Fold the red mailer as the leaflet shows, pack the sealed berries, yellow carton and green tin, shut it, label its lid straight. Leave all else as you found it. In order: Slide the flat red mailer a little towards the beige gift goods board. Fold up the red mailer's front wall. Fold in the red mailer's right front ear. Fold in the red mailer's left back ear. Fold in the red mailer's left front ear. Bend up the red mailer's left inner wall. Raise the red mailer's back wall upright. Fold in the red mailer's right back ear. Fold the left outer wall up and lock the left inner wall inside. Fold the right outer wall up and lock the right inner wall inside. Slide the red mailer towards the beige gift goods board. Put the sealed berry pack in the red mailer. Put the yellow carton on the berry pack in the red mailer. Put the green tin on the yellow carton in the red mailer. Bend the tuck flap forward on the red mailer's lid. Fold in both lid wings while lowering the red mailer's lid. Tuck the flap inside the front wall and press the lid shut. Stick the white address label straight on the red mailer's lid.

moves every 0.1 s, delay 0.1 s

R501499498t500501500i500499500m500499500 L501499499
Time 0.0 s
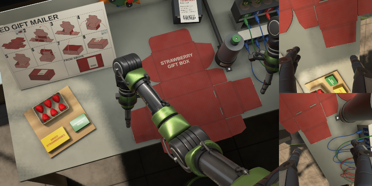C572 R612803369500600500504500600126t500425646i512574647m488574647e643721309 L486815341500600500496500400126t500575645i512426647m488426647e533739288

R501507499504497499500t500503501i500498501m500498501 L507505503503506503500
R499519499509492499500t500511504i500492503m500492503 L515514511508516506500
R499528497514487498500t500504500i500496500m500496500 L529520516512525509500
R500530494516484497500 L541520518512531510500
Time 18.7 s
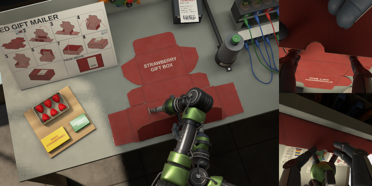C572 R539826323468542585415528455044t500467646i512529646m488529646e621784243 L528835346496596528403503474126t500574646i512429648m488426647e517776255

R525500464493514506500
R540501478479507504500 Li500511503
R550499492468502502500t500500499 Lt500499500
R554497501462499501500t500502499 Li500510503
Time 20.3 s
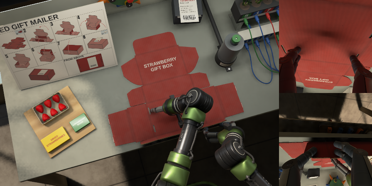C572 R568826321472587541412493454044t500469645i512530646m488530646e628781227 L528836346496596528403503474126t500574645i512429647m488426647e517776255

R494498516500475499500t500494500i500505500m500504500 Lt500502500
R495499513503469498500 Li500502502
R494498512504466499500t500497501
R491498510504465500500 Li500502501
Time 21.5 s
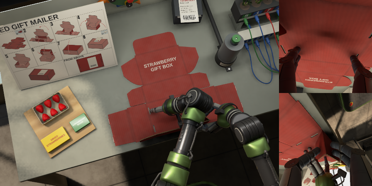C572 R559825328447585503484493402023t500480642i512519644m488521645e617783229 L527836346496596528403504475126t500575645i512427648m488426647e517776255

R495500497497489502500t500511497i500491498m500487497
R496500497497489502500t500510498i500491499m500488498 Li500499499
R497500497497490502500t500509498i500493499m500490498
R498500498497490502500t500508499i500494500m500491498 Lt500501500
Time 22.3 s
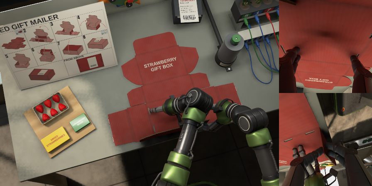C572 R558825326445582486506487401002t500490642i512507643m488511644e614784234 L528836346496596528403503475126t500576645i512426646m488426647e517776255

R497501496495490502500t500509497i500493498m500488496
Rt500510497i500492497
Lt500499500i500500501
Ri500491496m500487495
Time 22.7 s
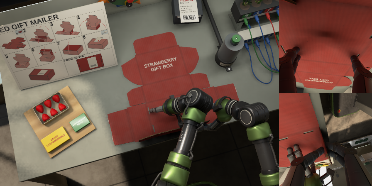C572 R557825326445580477516483403002t500490642i512507644m488511645e612784238 L528836346496596528403503475126t500576645i512426646m488426647e517776255

Li500501501
hold
Lt500498501
Ri500490495 Li500502501
hold
L494497500500499497500t500495502i500504501m500503501
L482480505501500487500t500489504i500509503m500507503
L468466511503500474500t500480506i500515504m500514504
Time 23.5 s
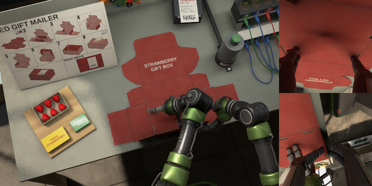C572 R557825326445580477516483403001t500490642i512507644m488511646e612784239 L527836346496596528403503476126t500576645i512425647m488426647e517776254

Rt500509497i500489494 L456461516505500463500t500471506i500521505m500521505
L449466516506501457500t500481503i500514503m500515503
L446473515506501455500t500512495i500492496m500492496
L445480513507501454500t500516494i500489495m500489495
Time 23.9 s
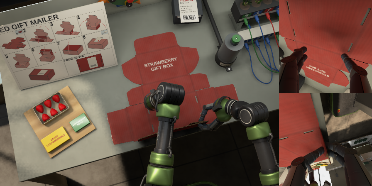C572 R557825326445580476516483403001t500490643i512507643m488510646e612784238 L516826351529591530410537476088t500549652i512445652m488445652e507778253

L444485513507500454500
L443491512507500454500t500500498i500505498m500505498
Rt500508497i500488493 L443496512507499454500i500503499m500502499
R500500499 L448501509506499459500t500491499i500510499m500510499
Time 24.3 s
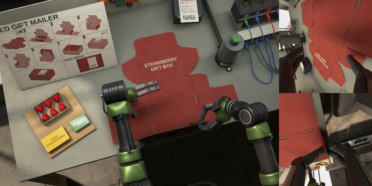C572 R557825326445580477516483403001t500490643i512507643m488510646e612784238 L497820356574558535445581481108t500563646i512438647m488439647e489774259

R500498499499500500500 L458504507505499468500t500494501i500503501m500504501
R501496500498500499500 L469506505503499477500t500499500i500502500m500502500
R501493500t500506498i500489494m500490495 L476507504502499482500t500498500i500502500m500502500
R501491500498500499500t500503500i500492496m500492497 L479507503502499485500t500486500i500512500m500511500
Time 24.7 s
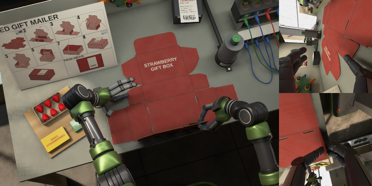C572 R556824326445580476516482403001t500490643i512507643m488510646e612784239 L485821359589528537476596485098t500558646i512443647m488443647e478767266

R500484502496500499500 L485505501501499489500t500499500i500499500m500499500
R499476504493500499500m500493497 Lt500490500i500509500m500509500
R498467507491500498500t500507498i500491496m500492497 Lt500505499i500497499m500497499
R499463508490500498500
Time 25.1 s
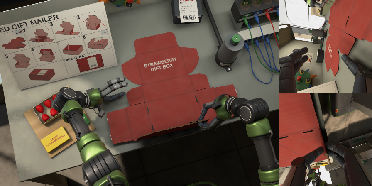C572 R556820326446580473516478404003t500488644i512506643m488510646e611785242 L479822360591514538491599486087t500551646i512448647m488448647e469757275

R499462509490499497500
R498464510491499498500 L503499499i500498500m500498500
R498468509492499498500 L515500503
R498473508493500498500 L530500508
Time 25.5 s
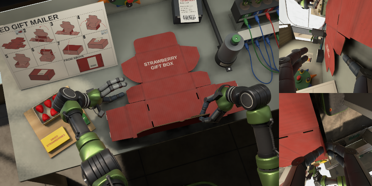C572 R556808329448578464515467407002t500489644i512506643m488510646e608784253 L479822360591514538491599486091t500555645i512447646m488446646e469757276

R499482505495500499500 L541501511
R500490503 L544500511
L541500510
R501498499499500500500 L537500509
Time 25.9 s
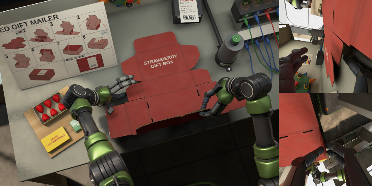C572 R555801331449576459515461409002t500489644i512506643m488510646e606784260 L490823363591515538490598486092t500555645i512446646m488446646e475760275

R500499499 L532500508
L527501506
L519500504
L511500501
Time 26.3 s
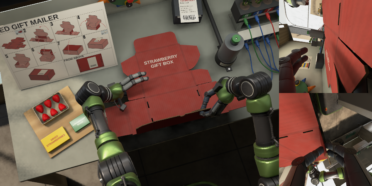C572 R555801331449576459515460409002t500489644i512506644m488510646e606783261 L500823366591514538490598486092t500555645i512446646m488446646e481763274

hold
hold
hold
hold
R501500499
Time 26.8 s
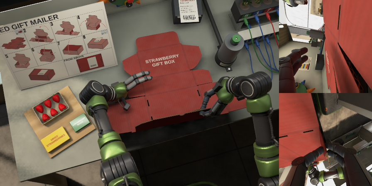C572 R555801332449576459515460409002t500489644i512506644m488510646e606783261 L503824367591514538491599486092t500555645i512446646m488446646e482763274

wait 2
R502504497502500501500 L502498502
R503510494503500502500 L503499504
R504519491505500502500 L503498507
R503527490507500502500 L503499506
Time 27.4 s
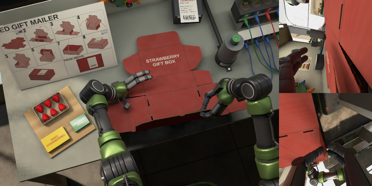C572 R556804330448576461515463408002t500489644i512506644m488509646e607784257 L504824368591514538491599486092t500555645i512446646m488446646e482762276

R503535488509500502500 L503498504
R503540487511500502500i500490495m500493498 L502499502
R503540488511500502500 L501499500
R503537490510500502500
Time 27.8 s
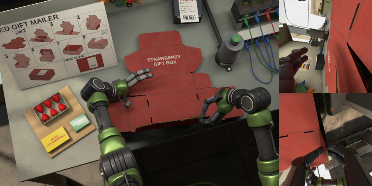C572 R556814327447578468516472405002t500489644i512507644m488509646e609785248 L504824370591514538491599486092t500555645i512446646m488446646e481760278

R502530493508500502500
R501523495507501501500
R499514498506502500500t500505498i500493496m500495498
R498508500505504498500t500504499i500495498m500497499
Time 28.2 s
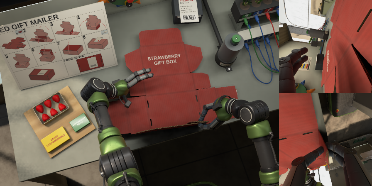C572 R557824326445580476516481403002t500489644i512507644m488510646e612784239 L504824370591514538491599486092t500555645i512446646m488446646e481760278

R498506501504506497500t500501500i500498500m500499500
R498505502504507497500t500498500i500501500m500501500
R498503502504507497500t500497500i500502500m500502500 Lt500501501
R498501502504507497500t500499500i500499499m500499499
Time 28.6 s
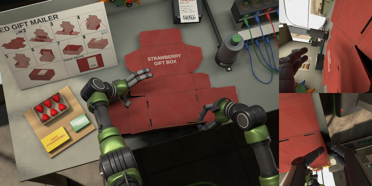C572 R556826326446583483510486401005t500488644i512508645m488511647e613784236 L504824370591514538491599486092t500555645i512446646m488446646e481759278

R498500501504507497500t500499500i500500499m500500499
R499500500504508497500t500496500i500504500m500504499
R499500500505508497500t500490500i500511501m500510499 Lt500499500
R500500500505508498500t500492501i500510502m500508500
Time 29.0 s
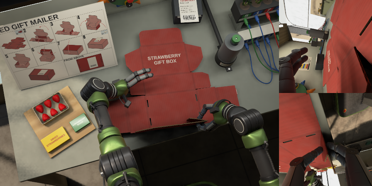C572 R556826327448585491501490400012t500484644i512511644m488515646e614784234 L504823370591514538491599486093t500556646i512446646m488446646e481760278

R501500499504508499500t500487501i500511502m500511500 Lt500499499
R503500498503510500500t500489501m500510500
R506499498502511500500t500491500i500507501
R510499497502513501500t500496500i500507500m500504500
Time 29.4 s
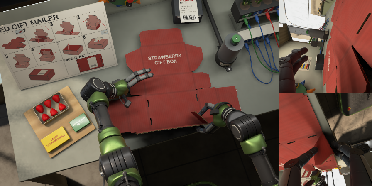C572 R556826327449586500491494401038t500470646i512523646m488528646e616783231 L504824370591514538491599486092t500555645i512446646m488446646e481760278

R514499495502513501500i500506500
R517499494501514500500t500498500i500506500m500502500
R518499493501515500500
R516495494501515500500i500503500
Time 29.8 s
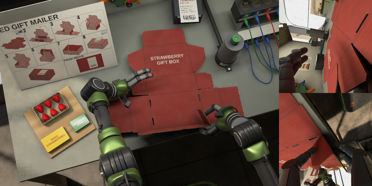C572 R560826326449586509476496403046t500467645i512530646m488531646e619782226 L504824370591514538491599486092t500555645i512446646m488446646e481760278

R511479495501511500500t500501500
R504462498t500498500i500503500m500503500
R493461505500504499500
R482472512498503498500t500496500i500504500m500504500
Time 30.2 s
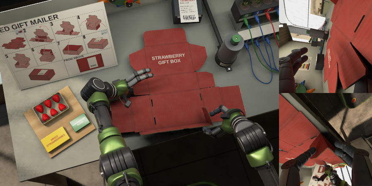C572 R564819325451585516465497406050t500466645i512533646m488533646e621781222 L504823370591514538491599486092t500555645i512446646m488446646e481760278

R473488517497504496500i500504500m500504500
R469499520496504495500t500496500i500504500m500504500
R466508522496505494500t500496500i500504500m500504500
R464516522496506493500t500496500i500504500m500504500
